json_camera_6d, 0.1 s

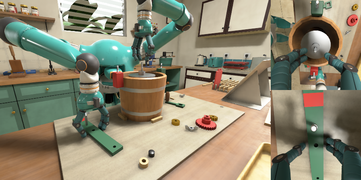R -155 144 465, -2 96 29, 68 -20 70, 55, tips 0 -36 146, 12 35 147, -12 36 146. L 31 -145 565, -3 96 27, 57 24 -78, 45, tips 0 31 145, 12 -30 147, -12 -31 147. Base. Camera 296, 0 -96 -28
{"right": {"position": [-0.155, 0.144, 0.465], "rotation": [-0.731, -0.207, 0.650, 0.682, -0.197, 0.704], "gripper": 0.055, "thumb": [0.000, -0.036, 0.146], "index": [0.012, 0.035, 0.147], "middle": [-0.012, 0.036, 0.146]}, "left": {"position": [0.031, -0.145, 0.565], "rotation": [0.818, -0.129, 0.561, 0.575, 0.239, -0.783], "gripper": 0.045, "thumb": [0.000, 0.031, 0.145], "index": [0.012, -0.030, 0.147], "middle": [-0.012, -0.031, 0.147]}, "base": [0.000, 0.000, 0.000]}

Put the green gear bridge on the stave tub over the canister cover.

{"right": {"position": [-0.155, 0.143, 0.465], "rotation": [-0.731, -0.209, 0.650, 0.682, -0.193, 0.705], "gripper": 0.045, "thumb": [0.000, -0.032, 0.146], "index": [0.012, 0.031, 0.147], "middle": [-0.012, 0.031, 0.147]}, "left": {"position": [0.031, -0.145, 0.564], "rotation": [0.818, -0.129, 0.561, 0.575, 0.239, -0.783], "gripper": 0.045, "thumb": [0.000, 0.031, 0.145], "index": [0.012, -0.030, 0.147], "middle": [-0.012, -0.030, 0.146]}, "base": [0.000, 0.000, 0.000]}
